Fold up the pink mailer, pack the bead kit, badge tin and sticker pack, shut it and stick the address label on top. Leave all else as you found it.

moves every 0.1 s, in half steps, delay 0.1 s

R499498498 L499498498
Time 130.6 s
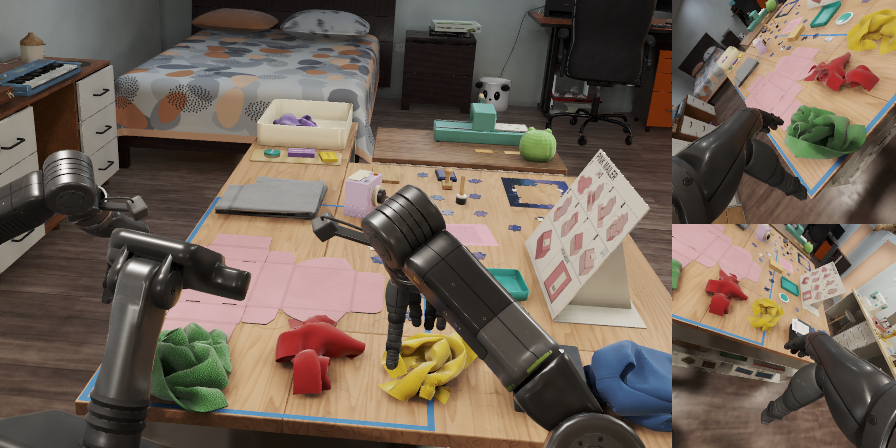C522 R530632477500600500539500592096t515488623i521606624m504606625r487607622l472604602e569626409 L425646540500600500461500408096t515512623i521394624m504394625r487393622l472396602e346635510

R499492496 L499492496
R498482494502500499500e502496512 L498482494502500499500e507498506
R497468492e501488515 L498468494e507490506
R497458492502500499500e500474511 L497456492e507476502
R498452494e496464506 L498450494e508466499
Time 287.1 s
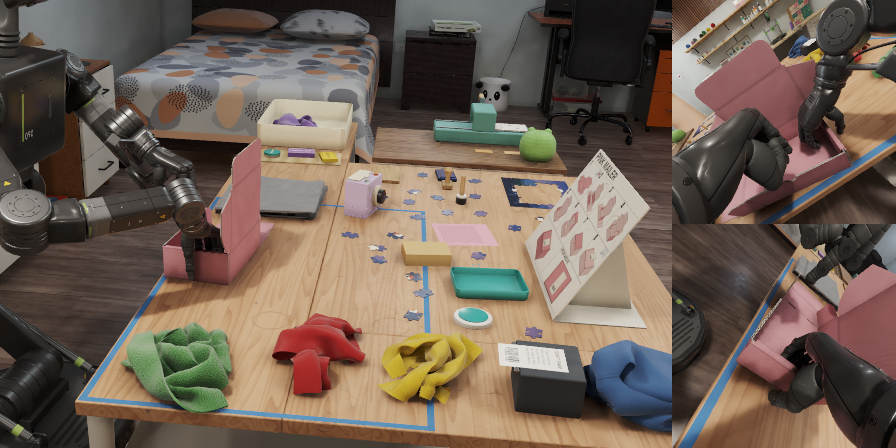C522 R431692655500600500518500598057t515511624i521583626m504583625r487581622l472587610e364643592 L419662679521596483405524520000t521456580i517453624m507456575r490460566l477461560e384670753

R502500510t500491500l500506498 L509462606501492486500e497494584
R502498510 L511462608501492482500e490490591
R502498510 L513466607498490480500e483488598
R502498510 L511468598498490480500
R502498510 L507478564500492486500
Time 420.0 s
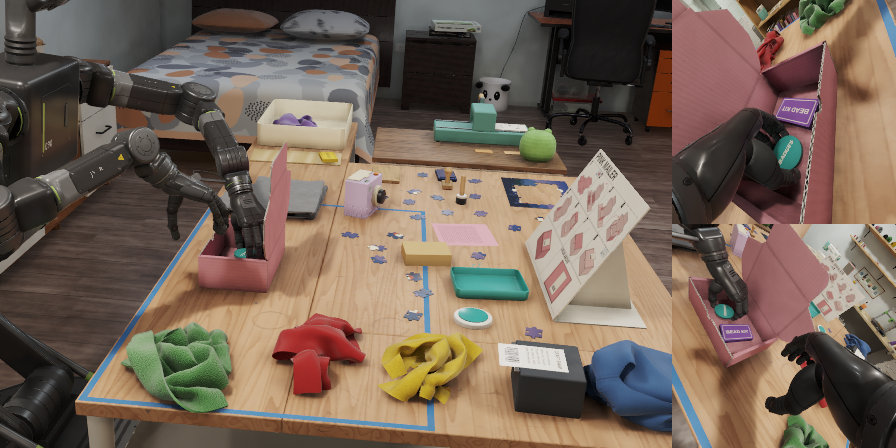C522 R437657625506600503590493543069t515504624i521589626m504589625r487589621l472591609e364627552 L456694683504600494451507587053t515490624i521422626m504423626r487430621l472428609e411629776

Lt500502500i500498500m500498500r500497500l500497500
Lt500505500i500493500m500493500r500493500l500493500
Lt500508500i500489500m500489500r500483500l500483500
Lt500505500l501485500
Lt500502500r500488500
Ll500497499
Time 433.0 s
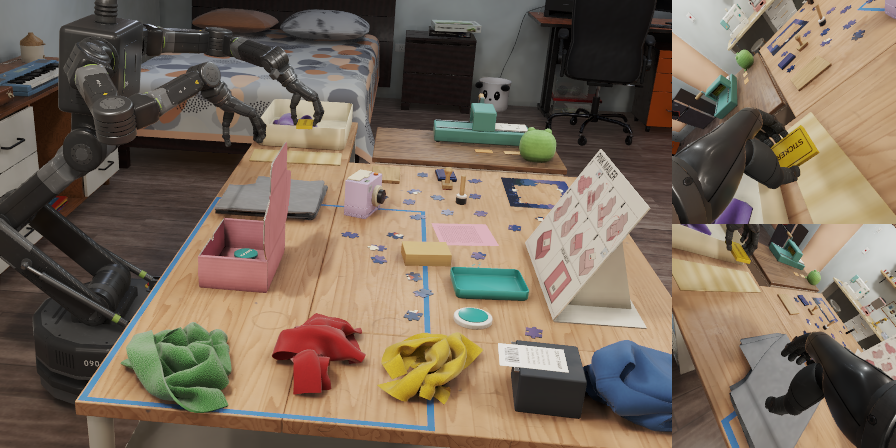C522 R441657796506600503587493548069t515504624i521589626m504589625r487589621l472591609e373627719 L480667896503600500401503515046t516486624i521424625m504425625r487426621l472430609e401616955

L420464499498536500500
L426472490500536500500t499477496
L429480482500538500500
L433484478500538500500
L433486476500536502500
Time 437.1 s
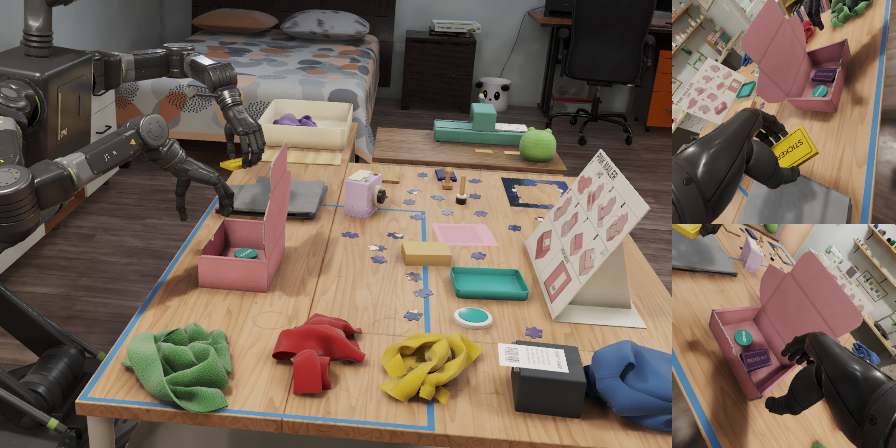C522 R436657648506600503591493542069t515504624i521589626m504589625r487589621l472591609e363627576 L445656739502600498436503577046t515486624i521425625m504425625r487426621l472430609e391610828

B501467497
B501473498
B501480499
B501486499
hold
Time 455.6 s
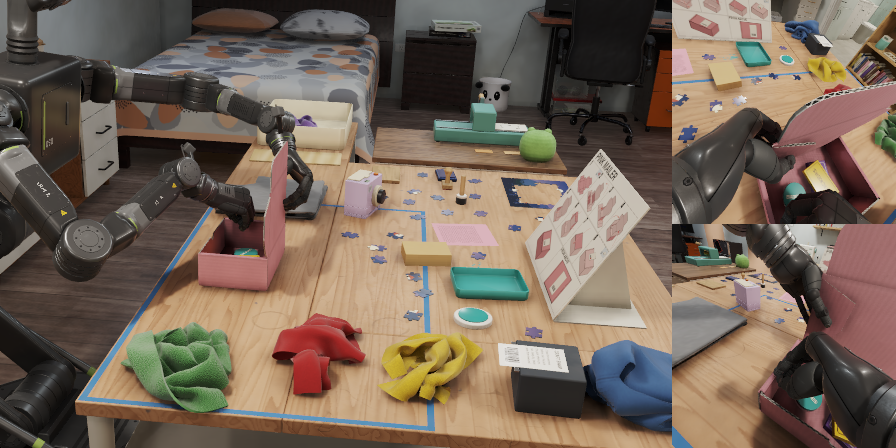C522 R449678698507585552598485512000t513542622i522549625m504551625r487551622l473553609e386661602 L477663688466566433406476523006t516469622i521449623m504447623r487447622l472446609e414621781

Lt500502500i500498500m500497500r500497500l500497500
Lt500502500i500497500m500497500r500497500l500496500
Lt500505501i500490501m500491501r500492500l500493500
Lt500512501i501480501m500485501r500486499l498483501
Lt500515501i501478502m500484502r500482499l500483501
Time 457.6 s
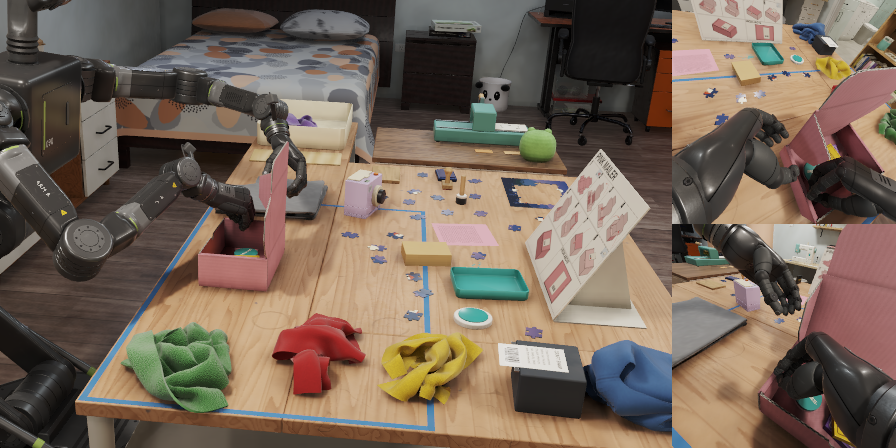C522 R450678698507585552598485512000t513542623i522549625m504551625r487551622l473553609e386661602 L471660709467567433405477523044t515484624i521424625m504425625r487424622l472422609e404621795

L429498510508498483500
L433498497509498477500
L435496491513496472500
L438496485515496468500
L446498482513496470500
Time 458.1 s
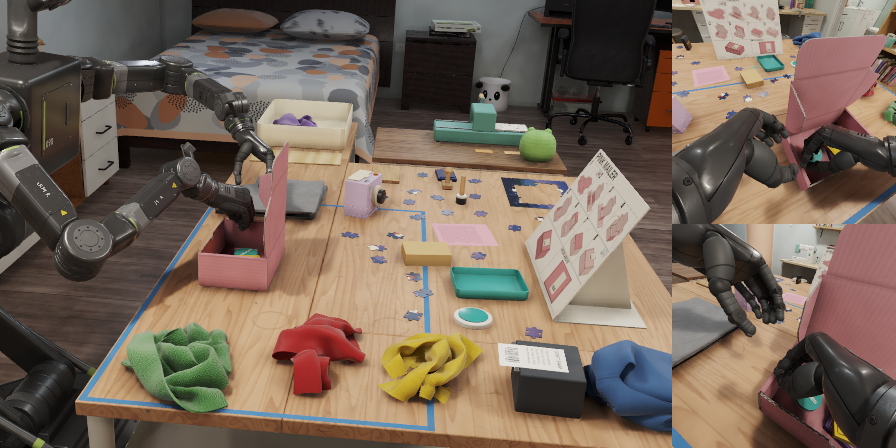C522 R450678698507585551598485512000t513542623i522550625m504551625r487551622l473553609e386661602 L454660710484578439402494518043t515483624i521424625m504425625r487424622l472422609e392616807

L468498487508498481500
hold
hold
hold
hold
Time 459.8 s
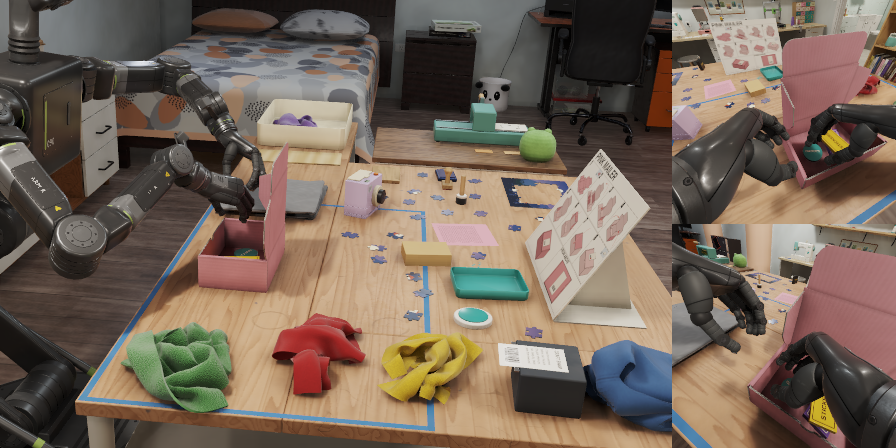C522 R446669688505586550598487512042t514518625i523575629m503574626r487573623l471577611e385655592 L449660708494582443402505517034t515478624i521429625m504429625r487430622l472430609e390617809

R483478383507504507500r500507499 Lt500497500i500504500m500504500r500505500l500505500
R491482384509506509500m500505500e434458415 Lt500497500i500504500m500504500r500505500l500505500
R499488381511508511500e431452421 Lt500496500i500504500m500504500r500505500l501505500
R505490381513508513500 Li500504500m500504500r500505500l501505500
R509496382514508515500 Lt500496500i500504500m500504500r500505500l500505500
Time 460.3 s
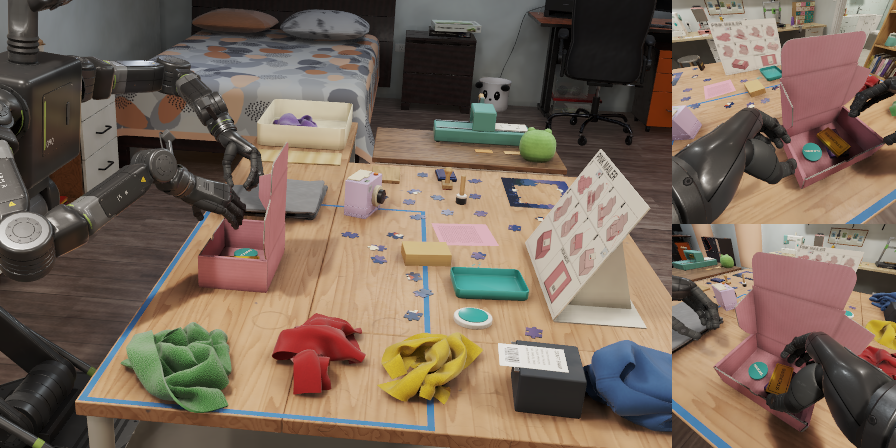C522 R443663658502583556600493506061t515508625i521585626m504584626r487585622l473587609e369645570 L449660708494582443402505517024t515474624i521435625m504436625r487438622l472437609e390617809

R515496386514508517500 L495500493500502498500t500496500i500504500m500504500r500505500l500505500
R524496393514506521500 L481504458505510493500t500496500i500504500m500504500r500505500l500505500
R533498404515504522500 L467508419511518487500t500496500i500505500m500504500r500506500l500505500
R547500416515502522500 L466512399511518487500t500496500i500505500m500505500r500505500e565522438
R559504431515498522500 L474512394507514489500t500496500i500505500m500505500e568524426
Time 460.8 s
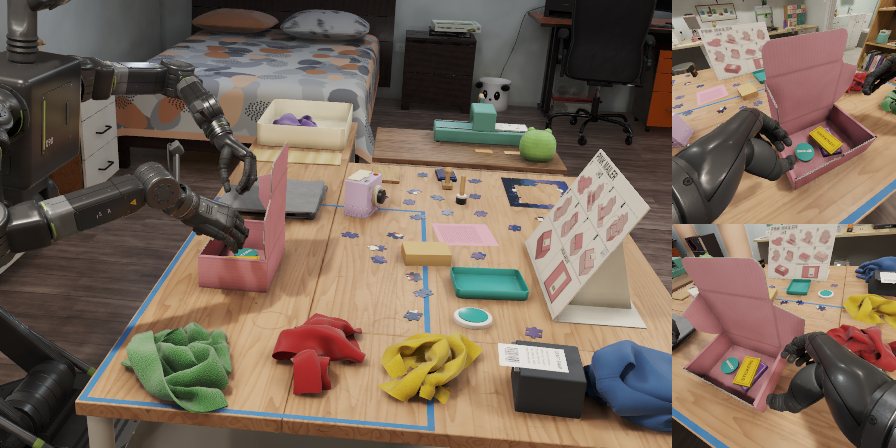C522 R448661630493575566600509500061t515508625i521585626m504585626r487586622l473587609e359637560 L446661700494584447403509524012t515468624i521441625m504442625r487446622l472445609e395619805

R573504449512498517500 L482514393503508494500t500496500i500505500m500505500e567528416
R583506464508498513500 L488514395502504496500t500496500i500505500m500505500
R588508478503498508500 L494518394t500496500
R591508486500500504500 L500522395t500496500
R586508496 L503526403t500496500e535528403
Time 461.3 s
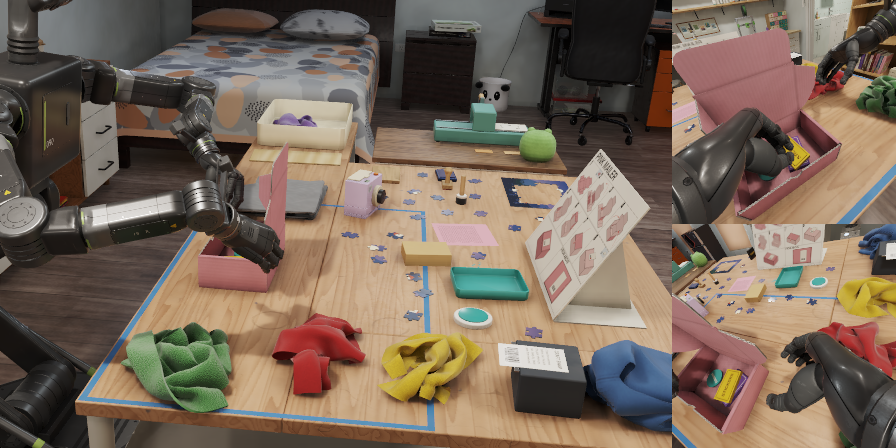C522 R467663617481566573597523504061t515508625i521585626m504585626r487586622l473587609e376638570 L442666671495587450406513532000t515463624i521449626m504449625r487449622l472447609e412627782

R580508509 L504530409t500496500e528524408
R564508529 L505536423t500497499i500503499m500501500
R547510545 L505540439t501484494i499510496m500504498
R531508559 L502524466t504471485i498517492m501508496
R517506564 L499508490t503477490i498513494m501506497
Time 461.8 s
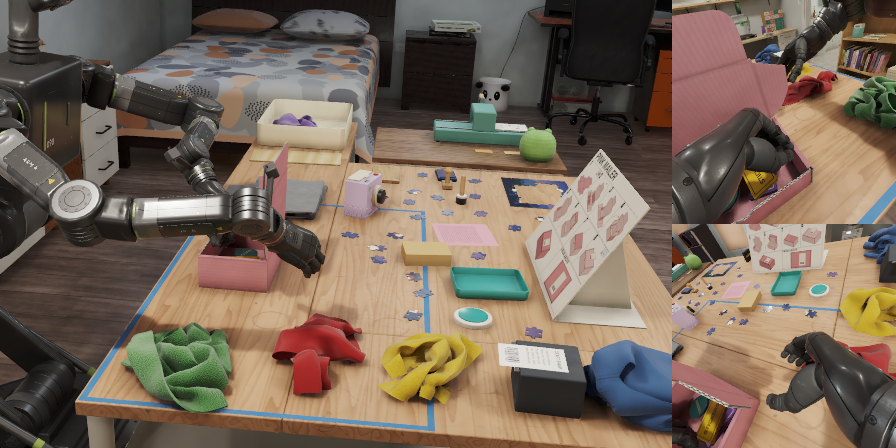C522 R486666621480566573597524504061t515508625i521585626m504585626r487586622l473587609e394634586 L444675649495587450406512532000t515459624i521449626m504451625r487449622l472447609e418635760

R505502544500500500500 Lt502488495i499509496m500503498
Lt501499499i500504499m499500500
Lt501502500i501502499m499499500
R498498500
hold
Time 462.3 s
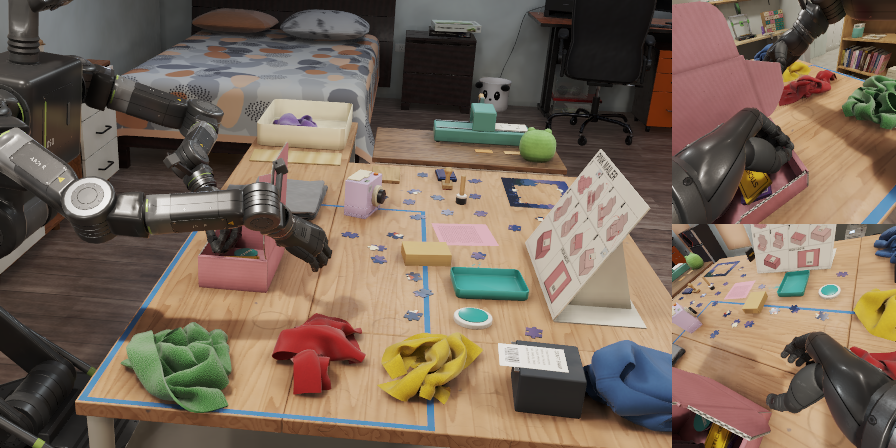C522 R489667630480566573597524504061t515508625i521585626m504585626r487586622l473587609e396635590 L444676647495587450406513532000t515457623i522449626m503451625r487449622l472447609e418636759

hold
R496498504 L498496504m501500500
L496496504m501501500
R498498504
hold
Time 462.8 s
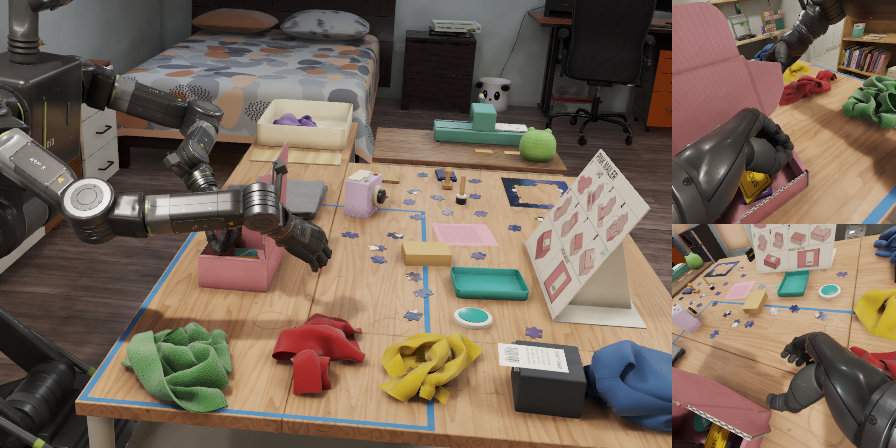C522 R488667630481566573597524504061t515508625i521585626m504585626r487586622l473587609e396635590 L444676648495587450406513532000t515458623i522449625m504450625r487449622l472447609e418636759

Li500502500
hold
R492496503 L498500502
R484496502500502500500 L498508502500502500500i499503499
R478496499 L498514502
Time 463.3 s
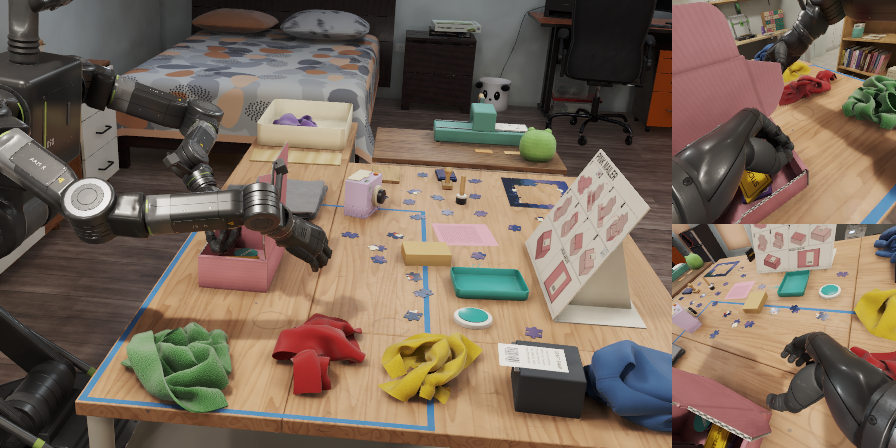C522 R488667631481566573597524504061t515508625i521585626m504585626r487586622l473587609e396636590 L444676648495587450406513532000t515459623i522449626m504451625r487449622l472447609e418636759

R478496499 L498516502t500498500
R480496500e486500481 L498516502i500502499
L498522502
L496526502
R500498502500500500500 L496526502
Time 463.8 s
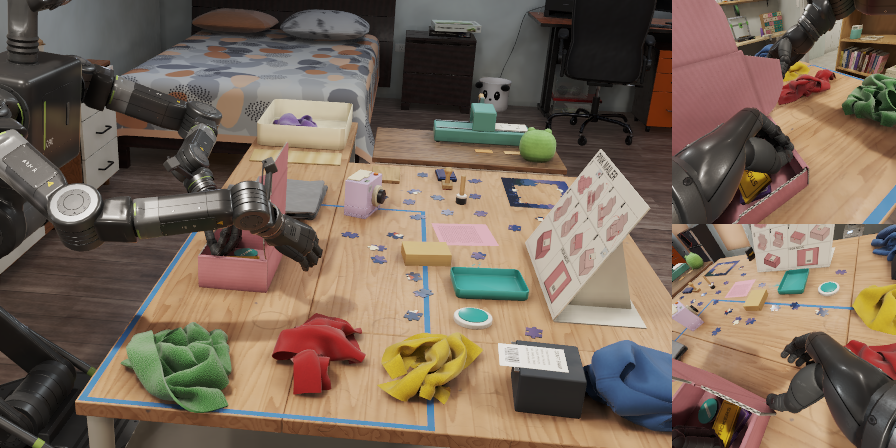C522 R484666630481566573597524503061t515508625i521585626m504585626r487586622l473587609e391637585 L444678648496586449406514532000t514459624i522450625m504451625r487449622l472447609e417637759

hold
hold
hold
R500498500
R496498500
R476500505
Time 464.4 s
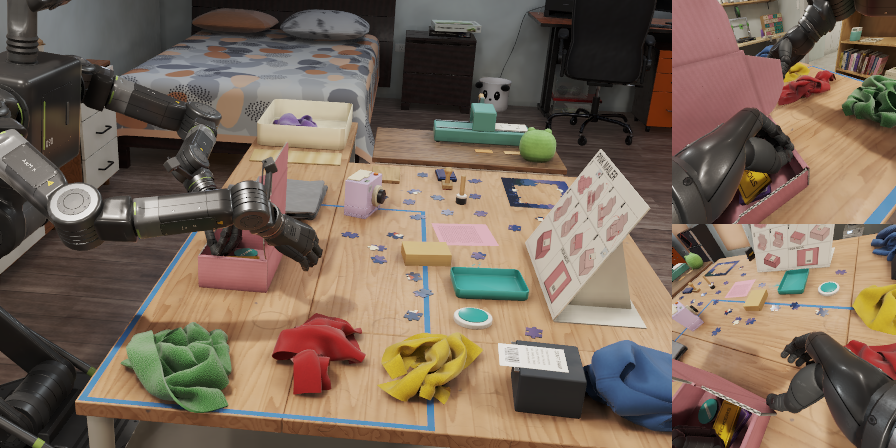C522 R484666630481566573597524503061t515508625i521585626m504585626r487586622l473587609e392637585 L444678648496586449406515532000t514459624i522450625m504451625r487449622l472447609e417638760

R453502509
R444502520
R449500532
R463498544
R476496555t501495500
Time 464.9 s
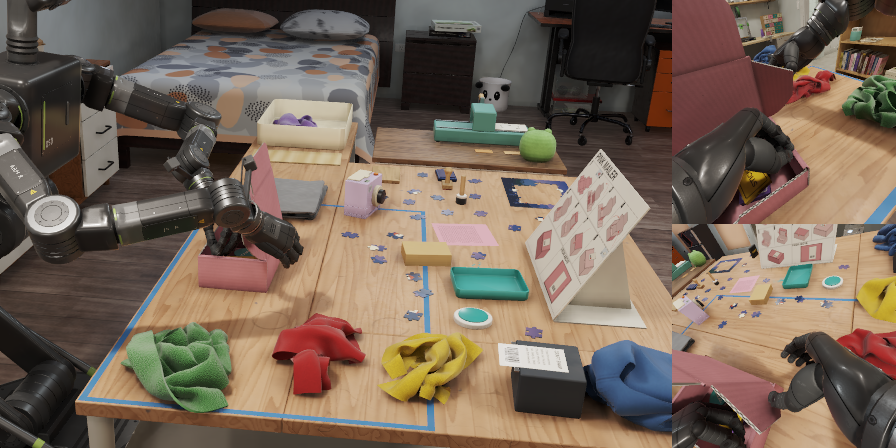C522 R473667635482566573597524503057t513513625i521585626m504585626r487586622l473587609e384640578 L444678648496586449406515532000t514459624i522450625m504451625r487449622l472447609e417638760

R491492561t503494500
R501488562 Lt500498499
R513482559t505495500
R520478552
R518482534t506499500
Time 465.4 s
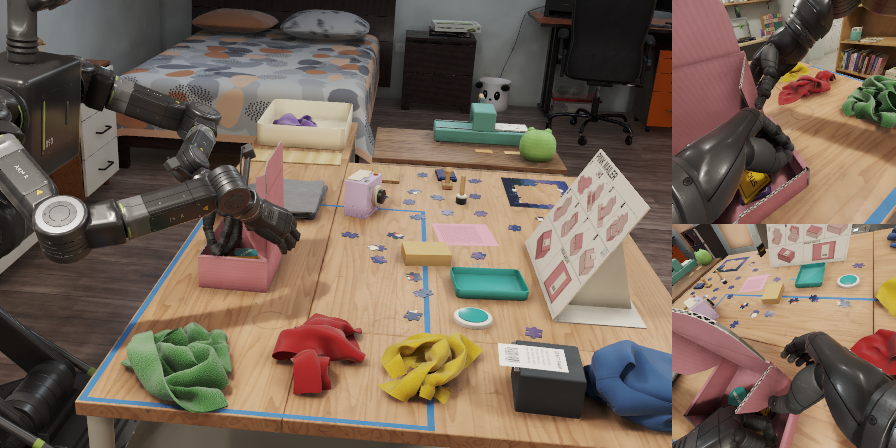C522 R472664649481566573597524503064t513506624i521585626m504585626r487586622l473587609e386641581 L444678648496586449406515532000t514459624i522450625m504451625r487449622l472447609e417638760

hold
Rt504502500
Rt503503500
Rt502501500i500498500m500498500r500498500l500498500
R498498500t500501500i500493500m500492500r500492500l500492500
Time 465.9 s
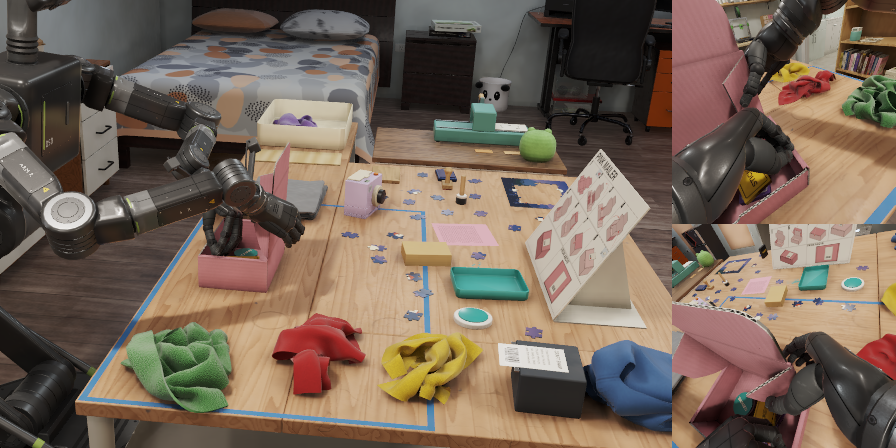C522 R474663652481566573597524503064t516505624i521585626m504585626r487586622l473587609e388641584 L444678648496586449406515532000t514459623i522450625m504451625r487449622l472447609e417638760

Ri500489500m500488500r500488500l500488500
R496500500i500488500m500488500r500488500l500488500
R496500502t500501501i500488500m500487500r500488500l500488500 Li500501500
Ri500487500m500487500r500487500l500488500
Ri500487500m500487500r500487500l500488500
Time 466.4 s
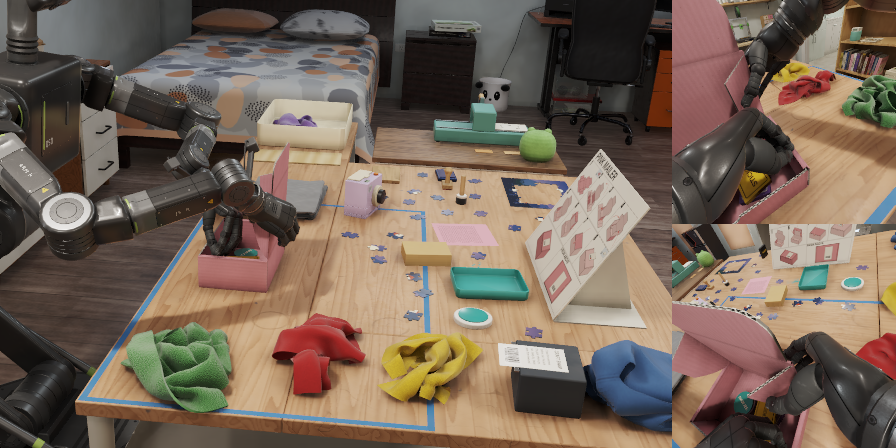C522 R473663652481566573597524503049t515505624i521570626m504568626r487570622l473570609e388641583 L444678648496586449406515532000t514459623i522450625m504451625r487449622l472447609e417638760

Rt501511500i500497499m500500499r500496500l500497500
Rt502526497i500494496m500501497
Rt503540492i499489494m501498496
Rt503540489i499486494m501494497
Rt502523493m500494499
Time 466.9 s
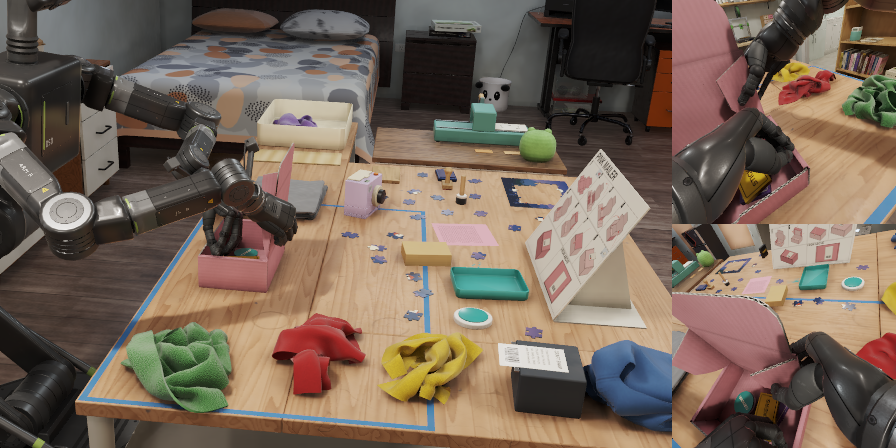C522 R473663652481566573597524503013t516531622i520557622m504561623r487563622l472565609e388641583 L444678648496586449406515532000t514459623i522450625m504451625r487449622l472447609e417638760

Rt500504499i500486497m500491500r500494500l500494500
R500498496t499499501i500487498r500488500l500488500
R502498496t500505499i500485496m500492499
Rt501515495i499488495 Lt501498499
Ri499491496m500498499 Li499501499
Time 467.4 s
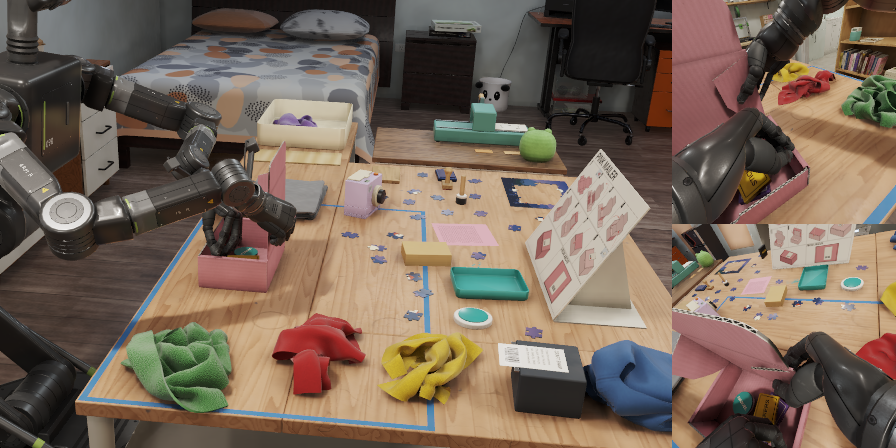C522 R473663651482566573597524503005t516531623i521549623m504552623r487553622l472554609e388641583 L444678648496586448407515532000t514459623i522450626m504451625r487449622l472447609e417638760

Rt501519494i498488496m500494499r501495498l500496500
Ri499487496m501493499l500495500
Rt501520493i500485494m501491498 Lt500498500
Rt501512497i503491497m500496499r500498499l501500500
Rt501502499i501501499m500501499r500501500l500503500 Li499502500
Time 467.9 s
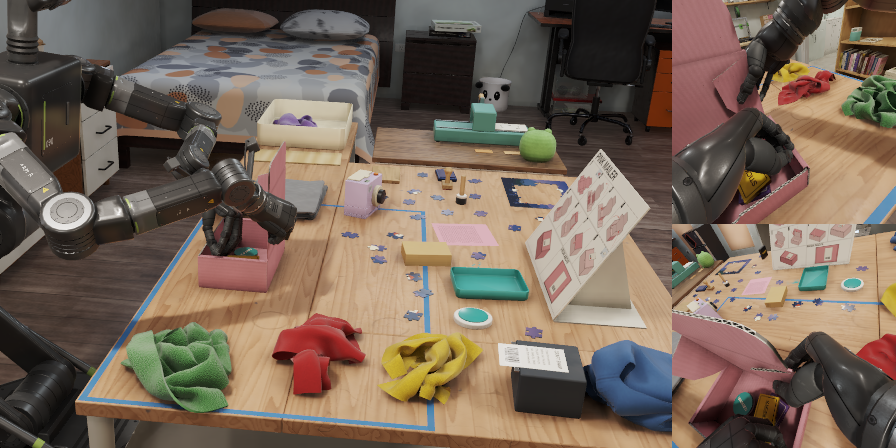C522 R474663651482566573597524503004t515530623i520548624m505550625r487551622l472549609e388641583 L444678648496586448407515532000t515459623i522450625m504451625r487449622l472447609e417638760

Rt500500499i499503499m499503499r500503501l500504500
Rt500500499i499503499m500504499r500504501l500504500
Rt500499500i499503500m500503500r500504500l500504500 Lt501497499i499502499
Rt500499500i499503500m500503500r500503500l500504500
Rt500494500i499514501m500512501r500511499l499510500
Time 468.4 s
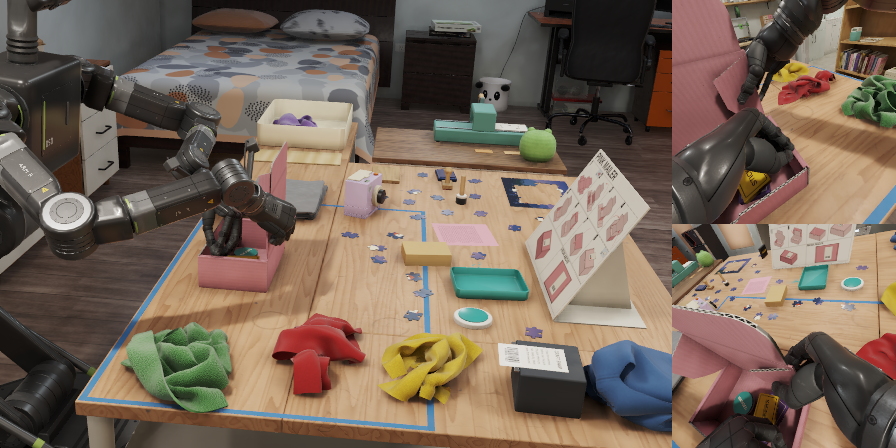C522 R473663651481566573597524503012t516527623i519553624m504554624r487556622l472555609e388641583 L444678648496586448407515532000t514459624i522450626m504451625r487449622l472447609e417638760

Rt500489501i500520501m500515501r500515500l500517500 Li499502499
Rt500488501i502519501m500515501r500512499l500514500
Rt500491501i502509501r500509500l500510500
Rt500495500l500506500 Li499501500
Rr500503500
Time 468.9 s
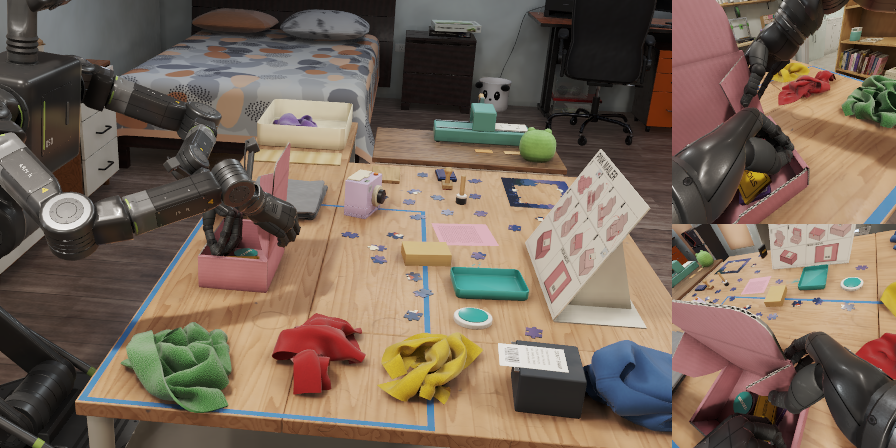C522 R473663651481566573597524503045t514513624i520574625m504572625r487571622l472572610e388641583 L444678648496586449407515532000t514459624i522450625m504451625r487449622l472447609e417638760

Rt501500500
Rt501502500
R497498490t501503500
R493494471t502504500 Lt501498499
R490488451t501505500e481488472
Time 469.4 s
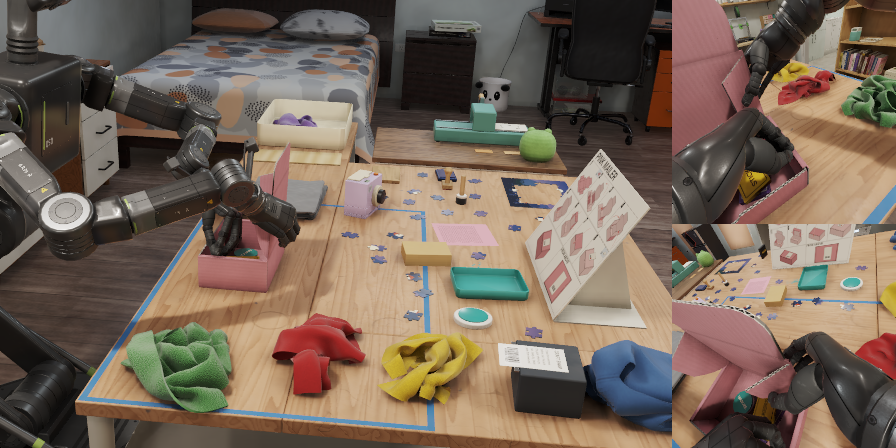C522 R473663650481566573597524503045t514512624i520573625m504572625r487573622l472575610e388641583 L444678648496586449407515532000t514459624i521450625m504451625r487449622l472447609e417638760

R489486441t501505500e478484468
R491480441498500498500t500503500
R491474443494502497500t500502500
R494460450489504491500t499503500 L497510506
R496446462483504488500t500504500 L496480517e507476511
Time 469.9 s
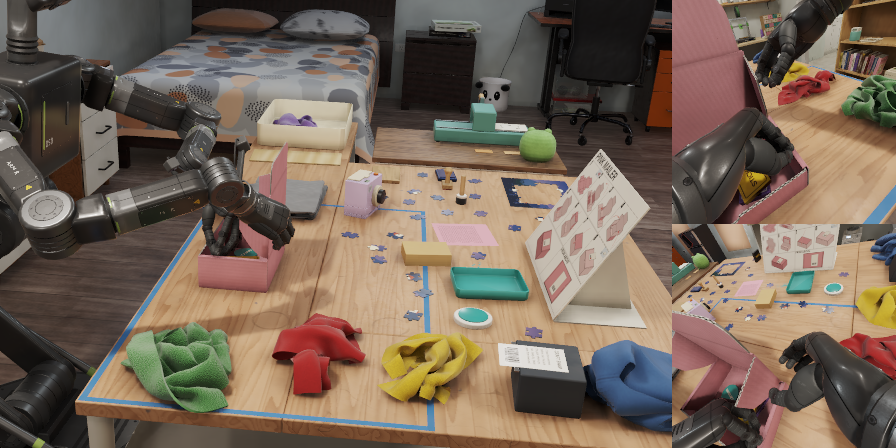C522 R471658635484568571598522501040t515517624i520573625m504572625r487573622l472575610e383637575 L444678648496586449407515532000t514460623i521450625m504451625r487449622l472447609e417638760

R498430478476506485500 L496456535i500501499e507458529
R498416496472508481500t500502500 L493446559
R497410510469508479500 L489458584
R500410522469508479500 L491472596
R503428524476506483500 L497480599t500497499
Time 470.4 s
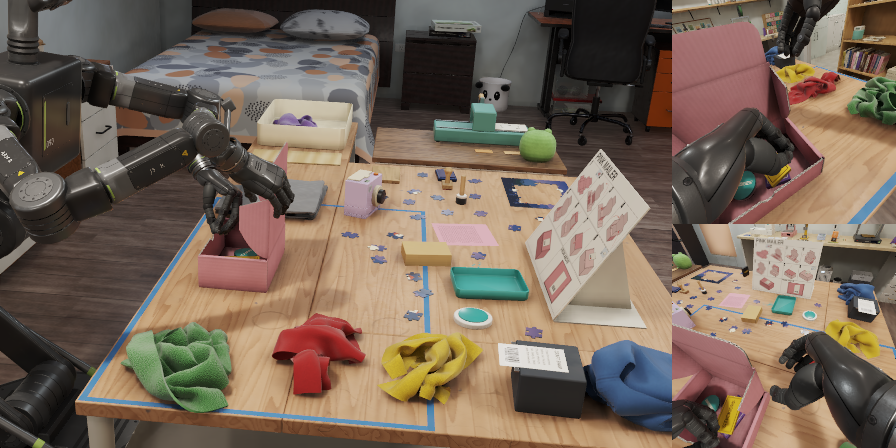C522 R471639631500584554600505492037t515521624i520573625m504572625r487573622l472575610e382627571 L442669662495587450406513532000t514460623i521451625m504451625r487449622l472447609e416631771

R502462514487504489500 L501490600e458472591
L505498600e452470590
L507504600i500499500e445472585
R498498500 L511510595
L512516587
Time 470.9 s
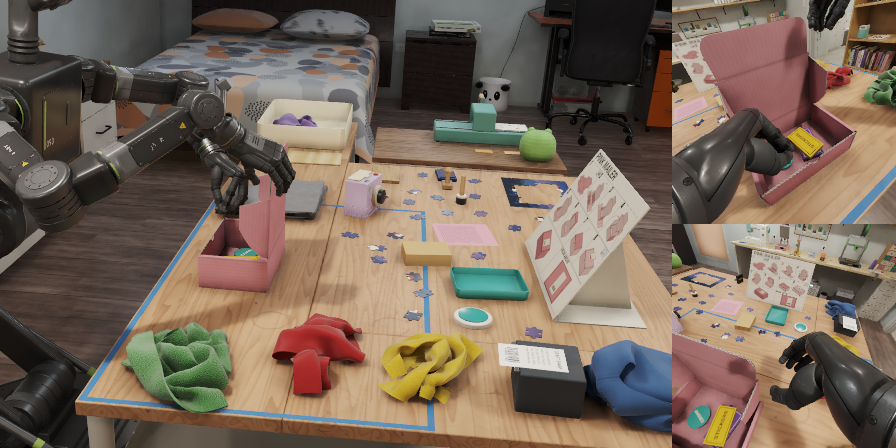C522 R472632633507588546599498489037t515521624i520573625m504572625r487573622l472575610e385622572 L443668688495587450406513532000t514461623i521452625m504451625r487449622l472447609e404624794

L512526573t501497499
L511536559
L506532540
L502516518i501498500
hold
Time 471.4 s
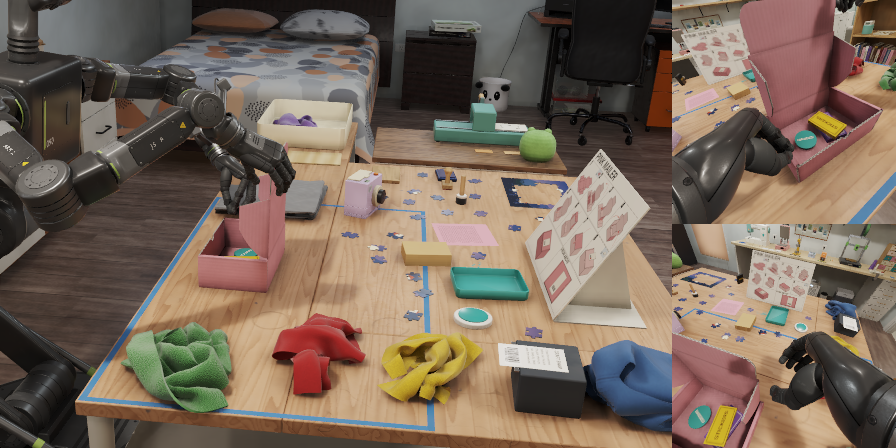C522 R472632633507588547599498489037t515521624i520573625m504572625r487573622l472575610e385622572 L446675703495587450406513532000t514461623i521452625m504451625r487449622l472447609e393623805

hold
Lt500498499
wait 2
R496498502 L498498498
L498498496
R496500500
hold
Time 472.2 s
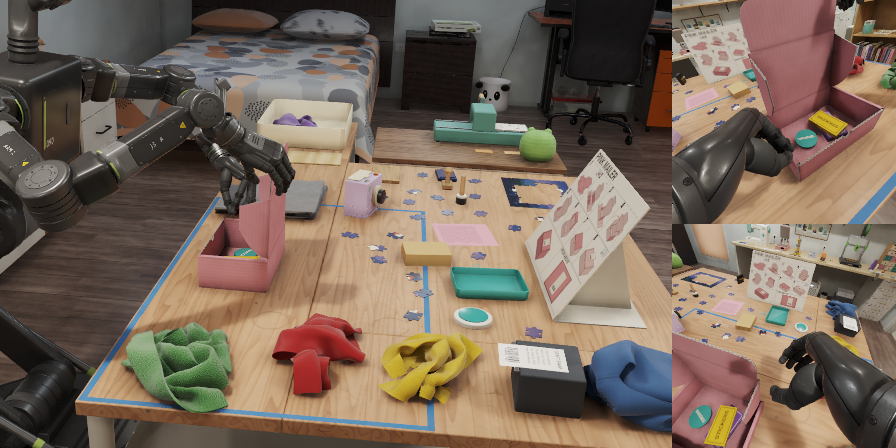C522 R472632633507588546599498489037t515521624i520573625m504572625r487573622l472575610e385622572 L446675703495587450406513532000t514461623i522452625m504451625r487449622l472447609e393623806

Lt501497499i500498500
R498498504t500502500i501498500m500498500r500497500l501498500 L498500500
R502498532t500504500i501495500m500496500r500495500l501496500 L498506502
R505498564t500504500m500496500r500495500 L498512502
R505496584t500504500i500495500m500496500r500495500l500496500 L498516504
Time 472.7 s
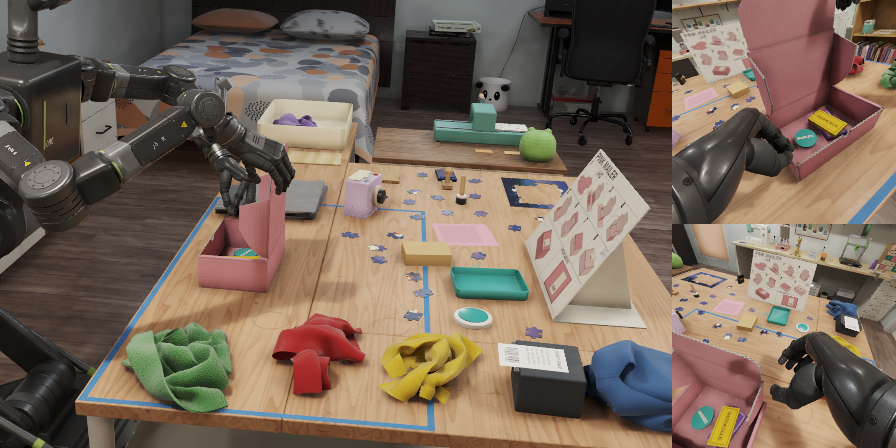C522 R472632637507588547599498489031t515523624i521570625m504570625r487570622l473572610e386623573 L446676703495587450406513532000t514461623i522452625m504451625r487449622l472447609e393623805

R506496588500500502500t500504500i500495500m500496500r500496500l500496500e543494543 L498516504
R505496584t500504500l500496500e541492546 L496518504t500493498i500501499m500501499
R507500580t500502500i500498500m500499500e537494546 L498524502t501479490i499509495m500505497
R506498552t501511497i499494498m500497499 L498524502t503467481i498517490m501509495
R502500520t500501500i500499500m500500501 Lt503466479i498518490m501509495
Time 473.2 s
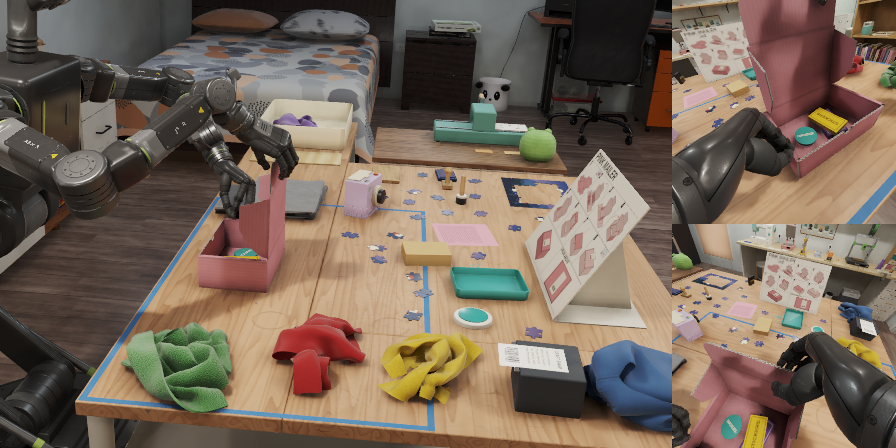C522 R474632660506588547599499489022t515528624i521564625m504565625r487565622l473567610e396621585 L446678704495586449406514533000t517458622i523451625m504453623r487449622l472447609e392625806

Rt500508498i500496499m500498500 Lt503469480i498518489
Rt499496502i500503501m500500501 Lt502476485i500515492m498504497
Rt499497501 Lt501484490i502510495m497502499
Lt500492495i504505498m497499501
R504500502 Lt500501499i506500501m499496503
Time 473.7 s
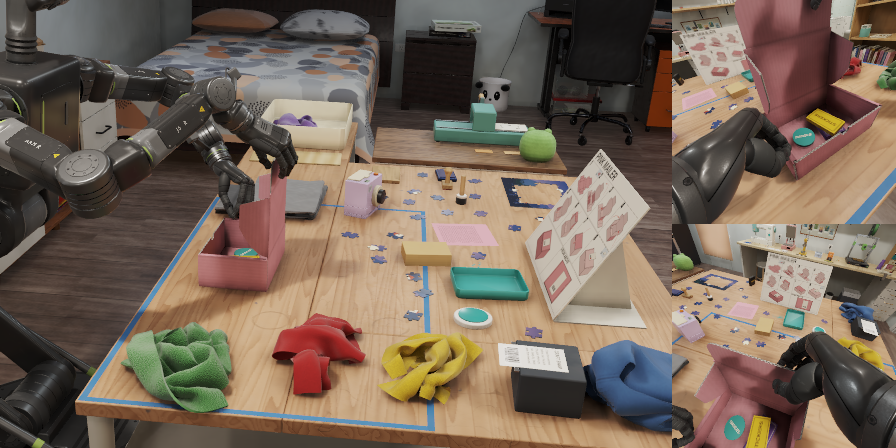C522 R474632660506588547599499489018t515530624i521564625m504564626r487565622l473567610e397621586 L445678703495586449407515533000t515454619i520449625m504454623r487449622l472447609e392625806

R506500501 Lt498508502i500496503m499495503
Lt498508502
hold
Lt501492497i499501499m500502498
Lt504475489i498510495m501507496
